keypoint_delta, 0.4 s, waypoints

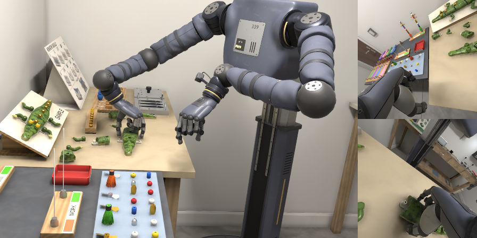R -133 509 1430, 0 100 0, 100 0 2, 46, tips 14 5 124, 14 87 125, 7 44 68, -10 42 60, -22 40 54. L 70 424 1189, 0 100 0, 81 0 59, 34, tips 15 -13 124, 15 -80 125, 6 -43 74, -10 -41 66, -21 -39 60. Base. Camera 527, 3 29 96, 100 -9 0

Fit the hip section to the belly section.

R500484500495500500504500500t501499500i501502500m500499505r500499504l500499504 Lt500500500i500500500m500499499r500500499l500500500
